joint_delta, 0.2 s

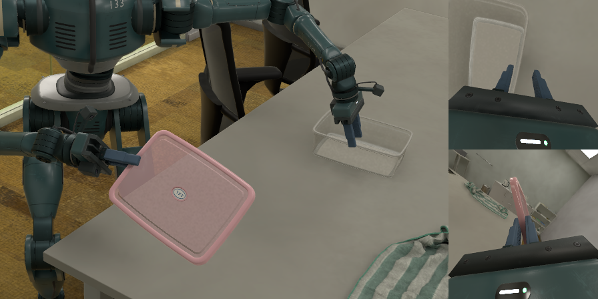R joints 35 16 -39 92 -101 19 -90, 583 47 231, 58 81 10, 49 -45 75, 11. L joints 82 102 -95 91 -108 68 43, 309 682 105, 11 33 -94, 75 -65 -14, 40. Torso joints 338. Camera 1788 -145 959, -83 26 -49, 25 96 9

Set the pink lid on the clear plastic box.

R500500500499501499499497 L480502473479512452485492
